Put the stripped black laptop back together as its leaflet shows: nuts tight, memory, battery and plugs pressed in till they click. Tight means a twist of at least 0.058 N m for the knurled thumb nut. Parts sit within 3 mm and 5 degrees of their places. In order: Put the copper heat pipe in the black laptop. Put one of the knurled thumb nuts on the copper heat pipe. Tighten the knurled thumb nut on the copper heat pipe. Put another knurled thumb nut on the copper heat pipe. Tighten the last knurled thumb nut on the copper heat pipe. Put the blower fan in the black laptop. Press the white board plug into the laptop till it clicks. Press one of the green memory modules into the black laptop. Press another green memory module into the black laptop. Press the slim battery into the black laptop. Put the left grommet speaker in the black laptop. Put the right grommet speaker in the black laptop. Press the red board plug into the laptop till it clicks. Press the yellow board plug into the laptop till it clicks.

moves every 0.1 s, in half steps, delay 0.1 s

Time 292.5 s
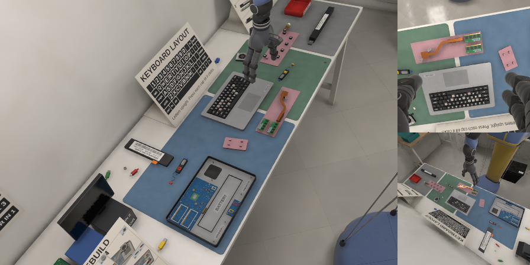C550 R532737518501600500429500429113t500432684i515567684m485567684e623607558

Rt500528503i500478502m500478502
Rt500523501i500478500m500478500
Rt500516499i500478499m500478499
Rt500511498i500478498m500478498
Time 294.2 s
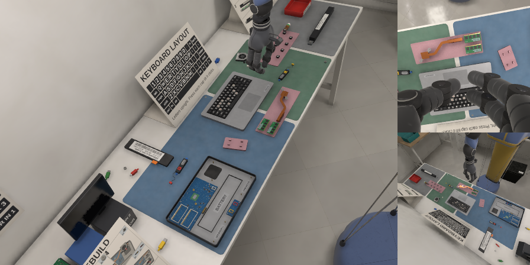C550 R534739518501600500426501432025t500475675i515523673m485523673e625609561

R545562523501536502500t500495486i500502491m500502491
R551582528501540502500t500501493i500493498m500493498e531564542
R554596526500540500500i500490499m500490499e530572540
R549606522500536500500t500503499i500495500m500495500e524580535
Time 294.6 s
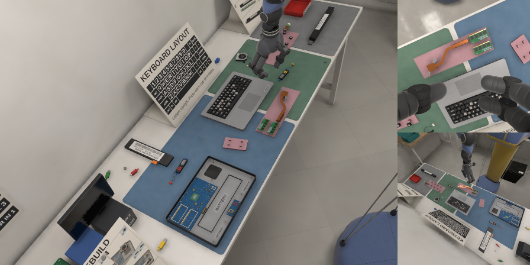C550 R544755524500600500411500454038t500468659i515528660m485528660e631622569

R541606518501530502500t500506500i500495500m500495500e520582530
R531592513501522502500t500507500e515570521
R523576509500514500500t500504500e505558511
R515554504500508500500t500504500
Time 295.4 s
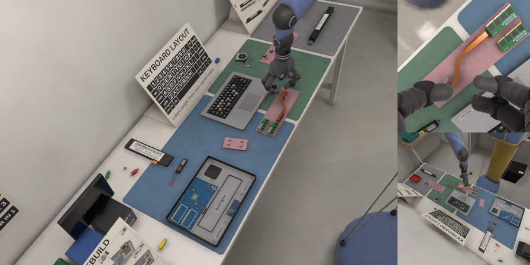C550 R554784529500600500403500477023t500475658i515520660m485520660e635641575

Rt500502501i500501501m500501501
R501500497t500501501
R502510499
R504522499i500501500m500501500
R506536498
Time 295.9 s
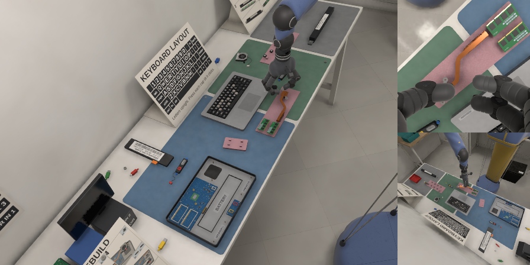C550 R554785529500600500403500477021t500477658i515521660m485521660e635642575

R509546499e493530497
R511548498e494532502
R509542499
R506534498
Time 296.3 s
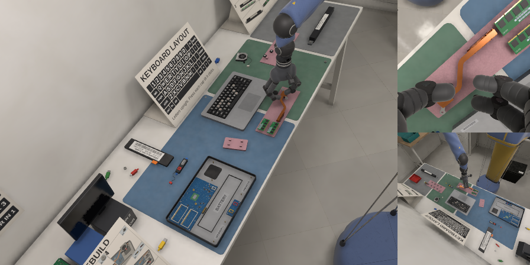C550 R556796530500600500403500477022t500477659i515521660m485521660e634650575

R503522498
R503510498
hold
hold
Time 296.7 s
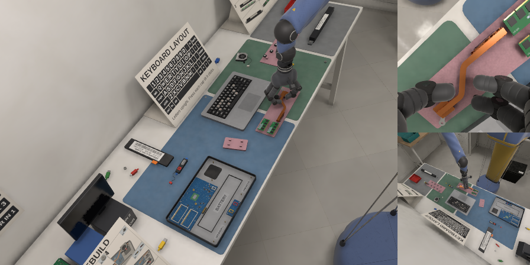C550 R557801530500600500403500477022t500477659i515521660m485521660e634652575

hold
R499508498
R499520498
R501524497
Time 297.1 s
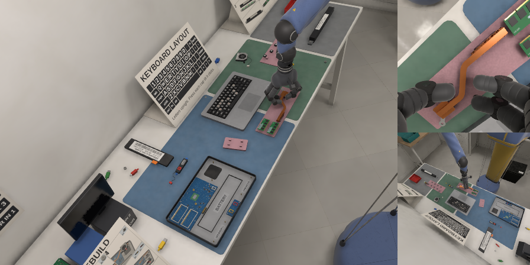C550 R557802530500600500403500477022t500477659i515521660m485521660e634653575

R501520497
R499514498e495510496
R499508498
R499502496
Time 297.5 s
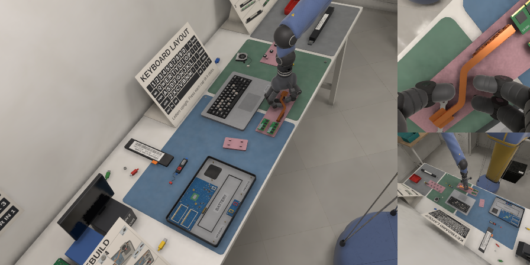C550 R557807530500600500403500477022t500477659i515521660m485521660e633656574

hold
R501498497
hold
hold
hold
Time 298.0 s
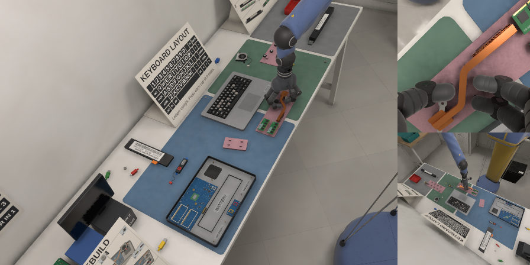C550 R557808530500600500403500477022t500477659i515521660m485521660e633657574

Rt500505500i500495500m500495500
hold
Rt500505500i500495500m500495500
Rt500503500i500495500m500495500
Rt500503500i500495500m500495500
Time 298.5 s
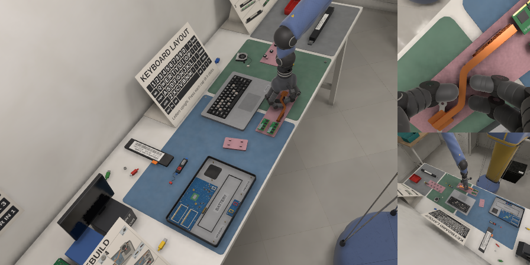C550 R557808530500600500403500477011t500482659i515516660m485516660e633657574

Rt500503500i500495500m500495500
Rt500504500i500495500m500495500
Rt500504500i500495500m500495500
Rt500504500i500495500m500495500
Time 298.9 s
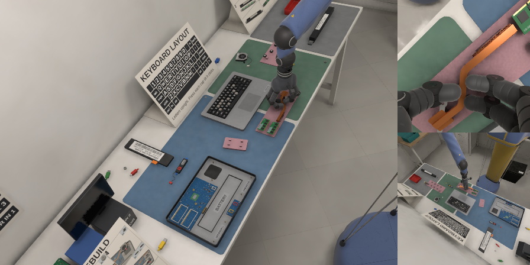C550 R557807530500600500403500477003t500485659i515511661m485511661e633656574

Rt500502498i500498498m500498498
Rt500505496i500496497m500496497
Rt500508494i500493495m500493495
R501492497t500509494
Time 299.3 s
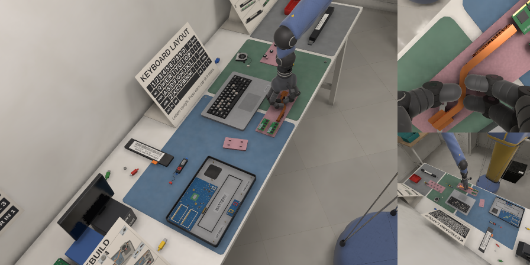C550 R557808530500600500403500477003t500485659i515510660m485510660e633657574

R501484497i500492496m500492496
R499476498t500510494
R499468498
R501472497
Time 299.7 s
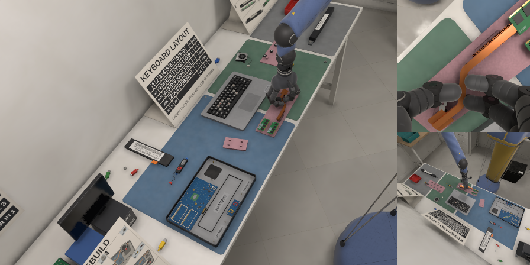C550 R557803530500600500403500477002t500485659i515510661m485510661e634654574

R501484497
hold
hold
hold
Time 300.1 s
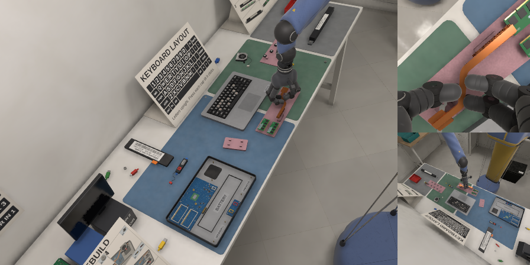C550 R557801530500600500403500477002t500485659i515510661m485510661e634653575

R501484497
R501470497
R501456497
R501450497e503464501
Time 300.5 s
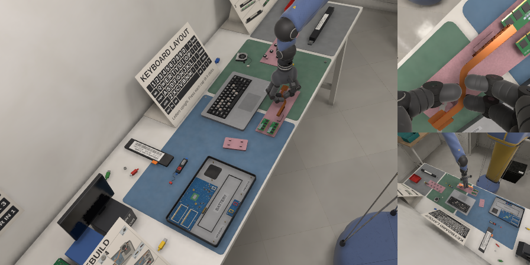C550 R557796530500600500403500477002t500485659i515510661m485510661e635650575

R501454497
R499464496
R499480498
R499492498
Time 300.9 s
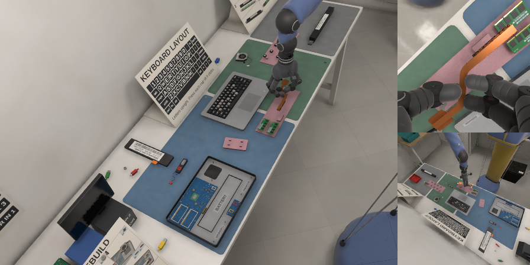C550 R557789530499600500403499477002t500485659i515510661m485510661e636644576

hold
hold
B501502502
B505509507
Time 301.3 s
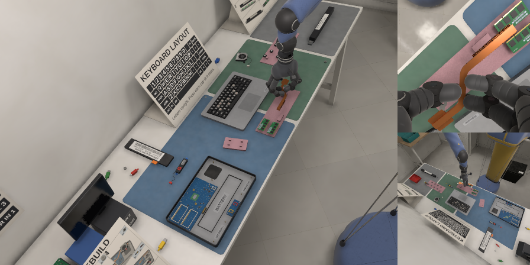C550 R556789530500600500403500477002t500485659i515510661m485510661e635644575

B510518514
R494500494 B515527521
B520535528
B524542533
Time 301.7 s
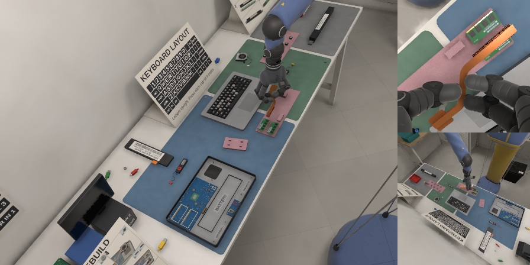C550 R540789520500600500404500472002t500485659i515510661m485510661e620644571

B527549538
B529553542
B530556545
B531558546
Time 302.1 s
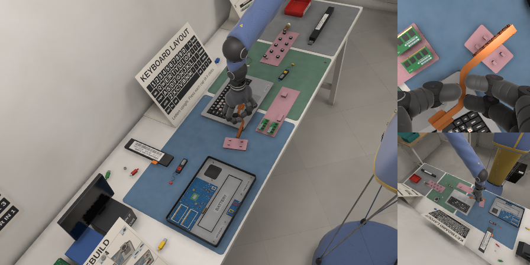C550 R497789491500600500409500459002t500485659i515510661m485510661e566644551

B531557545
B530555543
B528551540
B525546536
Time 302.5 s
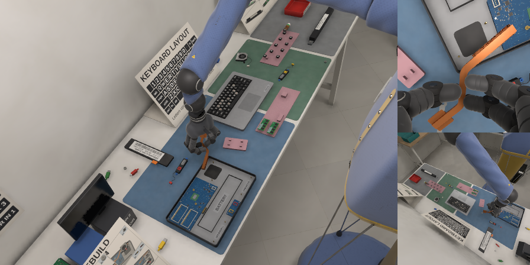C550 R460789457500600500415500447002t500485659i515510661m485510661e521643526

B522539531
B518531525
B513522518
B507512510
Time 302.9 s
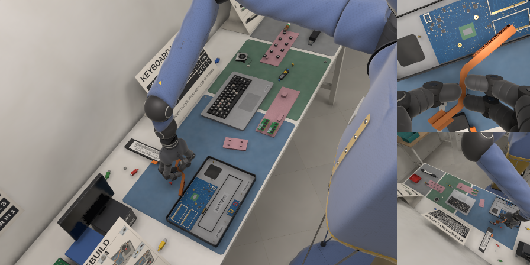C550 R441789435500600500419500441002t500485659i515510661m485510661e497643509

hold
hold
hold
hold
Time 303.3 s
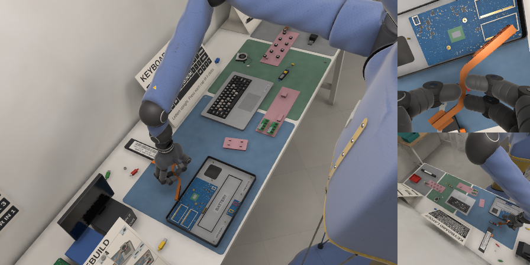C550 R440788434500600500420500440002t500485659i515510661m485510661e495643508

hold
hold
hold
hold
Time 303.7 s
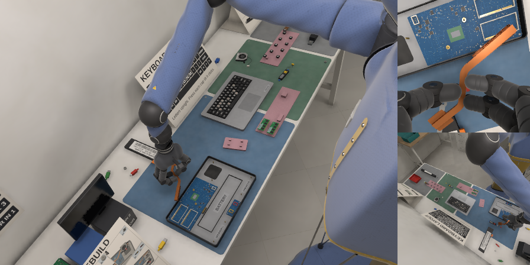C550 R440789434500600500420500440002t500485659i515510661m485510661e494644507

R506496499500488500500
R510498498500472500500
R514498499500454500500
R518498500502440500500e497478493
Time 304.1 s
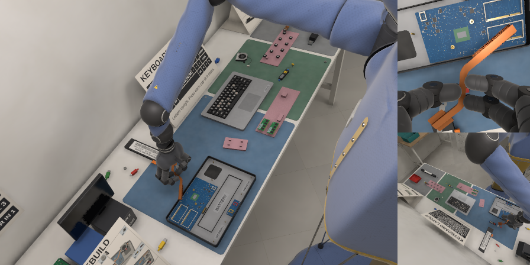C550 R442789434500600500434500425002t500485659i515510661m485510661e495642508

R523496502502424500500e496468491
R524496499502414500500e496466489
R527498501502410500500e495466487
R527496503502408500500e498466490
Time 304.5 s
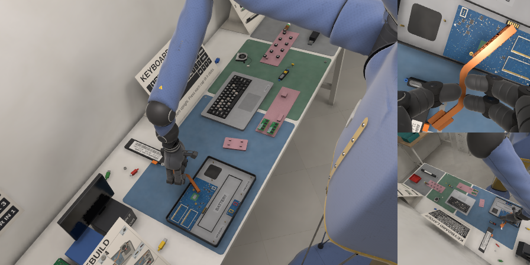C550 R446789435500600501482501402002t500485659i515510661m485510661e494636506

R529496503502408500500e498470490
R529496501502406500500e498466488
R529498501502406500500e495470483
R527498501502408500500e497468486
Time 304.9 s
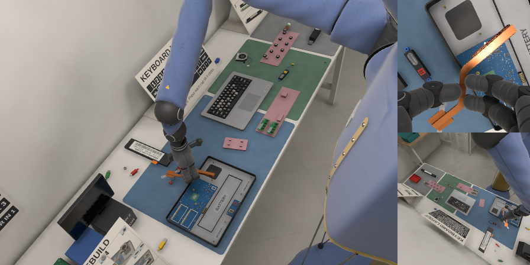C550 R453789436499600501559502420002t500485659i515510661m485510661e493626502

R527496501502410500500e497470484
R527496501502408500500e497472484
R527500501500408500500e497476484
R527504503500412500500e501482494
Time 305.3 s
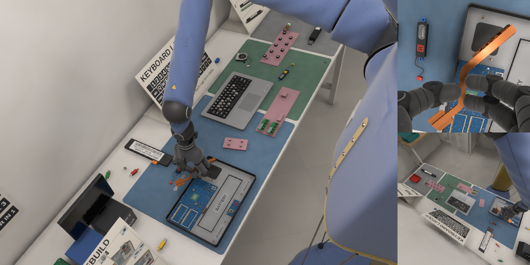C550 R459789437498600501597502478002t500485659i515510661m485510661e492618498

R525514501500426500500e509526523
R518524500500442502500e518566551
R511530502500466502500e518580551
R504528499e514574538
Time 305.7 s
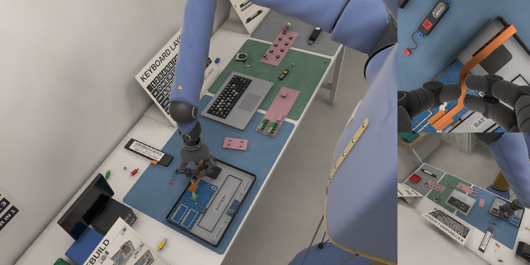C550 R462793437498600500598502520002t500485659i515510661m485510661e494624503

R501516496e505546517
Re501516504
R501496496502500500500
hold
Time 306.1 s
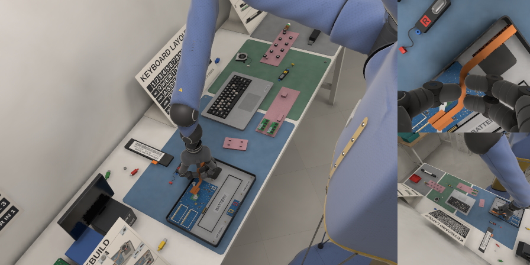C550 R462797437498600500598502522002t500485659i515510661m485510661e496633507

R500500500
R498508500e504524509
R496518499500500498500e505542513
R495524497501500496500e502556512
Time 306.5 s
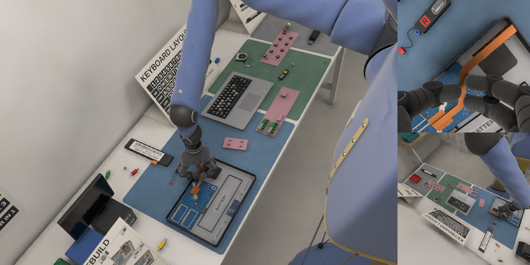C550 R462798438498600501598502522002t500485659i515510661m485510661e496635508

R493526495501500496500e502564510
R493524497501500496500e504558509
R496518499502500498500e502542510
R500508498e503526506
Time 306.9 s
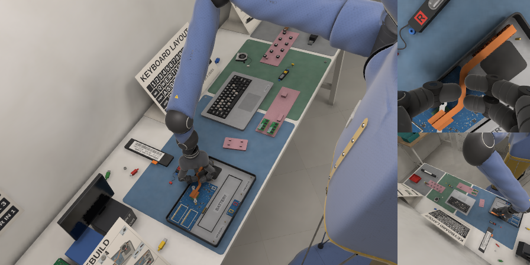C550 R461804437502600501597498522002t500485659i515510661m485510661e496646510

Re500508500
hold
hold
hold
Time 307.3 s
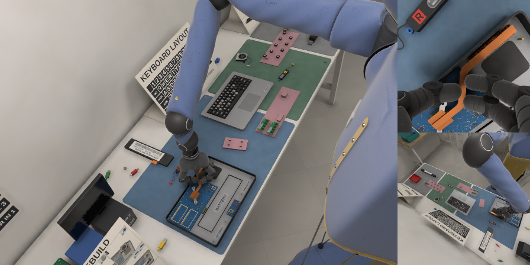C550 R461805437502600501597498522002t500485659i515510661m485510661e497649511

hold
R501498496e503514504
R501500496500500498500e509524513
R501506496
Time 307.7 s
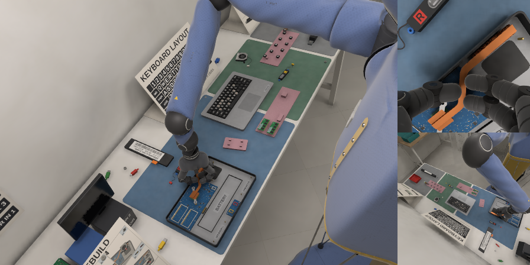C550 R461805437502600501597498522002t500485659i515510661m485510661e497650511

R500510498e508534509
R502510498
R502508498
R500502498
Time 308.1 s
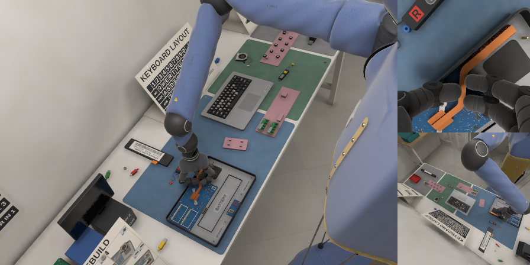C550 R460808437503600501597497522002t500486659i515511661m485511661e498656513

hold
hold
R502502500t500505498i500496498m500496498
Rt500499500i500499500m500499500
Rt500498500i500502500m500502500
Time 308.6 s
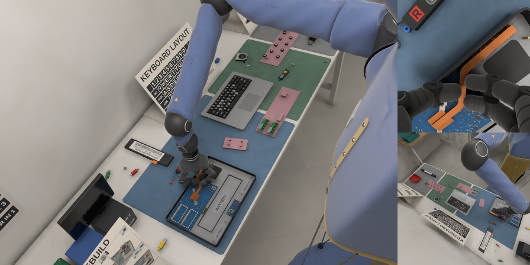C550 R460808437502600501597498522002t500485659i515510661m485510661e499656513

Rt500497500i500503500m500503500
Rt500495500i500505500m500505500
Rt500492501i500508500m500508500
R500500498t500492501i500506499m500506499
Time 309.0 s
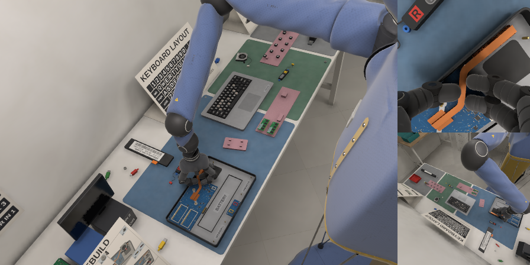C550 R461808437502600501597498523008t500483658i515514661m485514661e499656513

Rt500493501
hold
hold
R500496498
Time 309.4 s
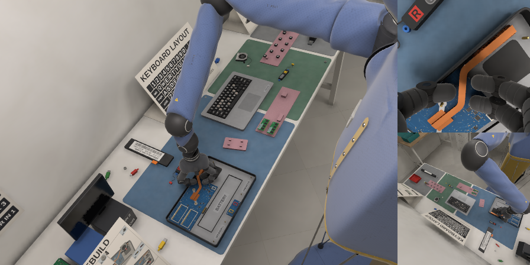C550 R461808437502600501597498522018t500478658i515519660m485519660e499656513

R500490498
R500482498
R502474498t500503500
R502476498t500504500
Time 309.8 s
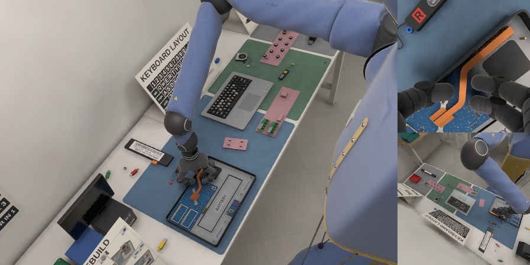C550 R460805437503600501597497522020t500476659i515519660m485519660e499654513

R502486498
hold
hold
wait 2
R502480498t500499500i500501500m500501500
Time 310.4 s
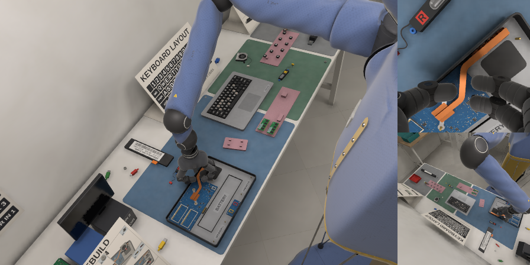C550 R460803437503600501597497522017t500480659i515519660m485519660e499653514

R496462499500498500500
R467460510500488500500
R437468520500478500500e492470489
R408480530498470500500e483478477
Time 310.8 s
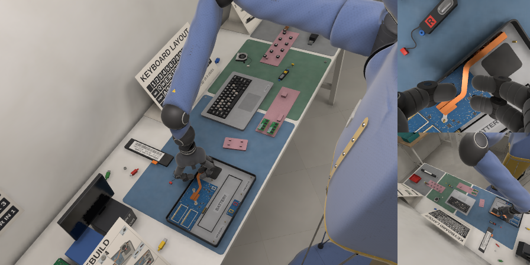C550 R457797438502600501596497526018t500479659i515520660m485520660e499648514

R391492537498464500500e478486472
R384496541498462500500e473492465
R384496541498462500500e467494455
R386496541498460500500e463502448
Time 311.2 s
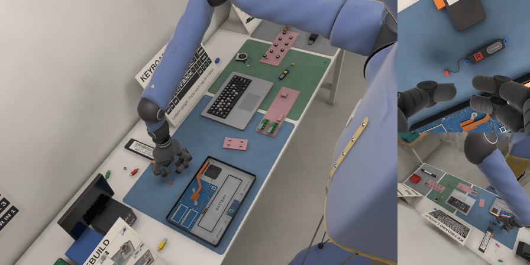C550 R431795447504600500585497553019t500479659i515520660m485520660e493643505

R382494541500460502500e467528455
R384498541500462502500e468552453
R386502543500462500500e460558439
R392508539500462500500
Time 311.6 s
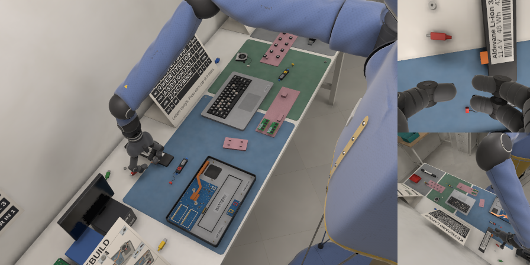C550 R405796457505600499565498576019t500479659i515520660m485520660e485651493

R395512537500466502500
R419530526502474502500e461572406
R448542516502482502500e475592423
R477546509e490584447
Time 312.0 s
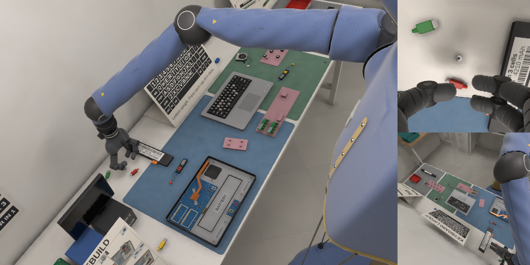C550 R384800464506600499545498589019t500479659i515520660m485520660e477664474

R496536503e496558470
R504520499
hold
hold
